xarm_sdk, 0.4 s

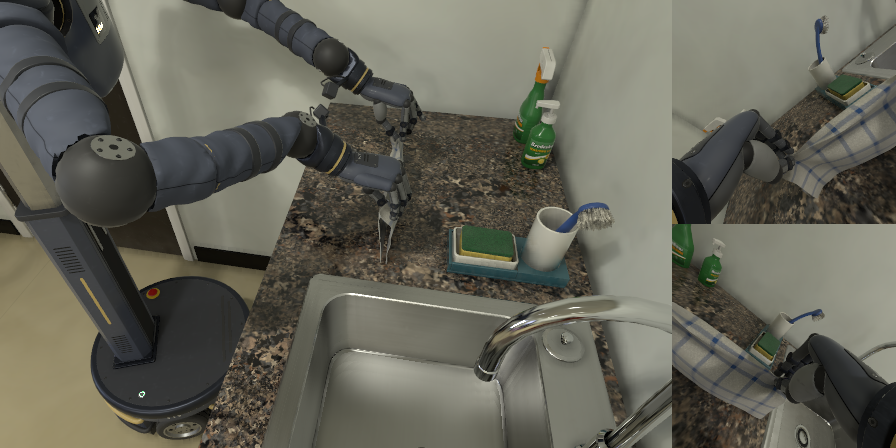R 601 -346 1050, 32 -10 -94, 90 -27 34, 0, tips 15 37 124, 22 49 125, 3 48 124, -12 47 122, -27 49 110. L 687 -132 1049, 31 -15 -94, -84 43 -34, 0, tips 15 -32 123, 20 -46 124, 4 -44 124, -12 -46 122, -27 -88 110. Base. Camera 381 -913 1589, 14 70 -70, 98 -20 0
right.set_servo_cartesian([600.9, -345.8, 1050.4, 160.2, 0.1, 73.2])
right.set_gripper_position(0)
right.move_thumb(15.4, 37.3, 123.6)
right.move_index(21.5, 49.0, 125.2)
right.move_middle(3.4, 47.8, 124.0)
right.move_ring(-12.4, 47.0, 122.0)
right.move_little(-27.1, 48.8, 109.5)
left.set_servo_cartesian([686.7, -132.1, 1049.3, -160.0, 0.1, -117.1])
left.set_gripper_position(0)
left.move_thumb(15.0, -32.5, 123.1)
left.move_index(20.4, -46.3, 124.3)
left.move_middle(4.2, -44.5, 124.2)
left.move_ring(-12.1, -46.4, 121.7)
left.move_little(-27.2, -87.7, 109.7)
base.move(0.0, 0.0, 0.0)

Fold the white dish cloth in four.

right.set_servo_cartesian([545.2, -324.1, 1004.5, 160.3, 0.1, 73.2])
right.move_thumb(18.6, 62.7, 112.4)
right.move_index(19.1, 32.0, 116.7)
right.move_middle(4.4, 42.2, 120.8)
right.move_little(-27.0, 48.8, 109.5)
left.set_servo_cartesian([630.3, -110.3, 1002.9, -160.2, 0.1, -117.2])
left.move_thumb(17.9, -55.2, 114.0)
left.move_index(19.1, -31.5, 117.6)
left.move_middle(5.3, -38.5, 121.3)
left.move_ring(-12.2, -46.6, 121.8)
left.move_little(-27.0, -89.0, 109.6)
base.move(-0.2, 0.0, 0.0)
